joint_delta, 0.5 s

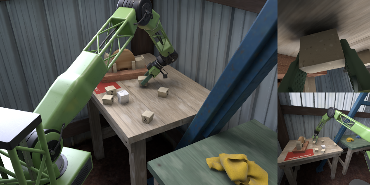R joints 15 60 80 37 69 37, 940 -88 28, -18 63 -76, -96 -27 0, 50. Torso joints 642. Base. Camera -512 -571 815, 82 29 -49, 31 -95 -4

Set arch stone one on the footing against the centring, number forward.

R446492398278575372489 B500500500
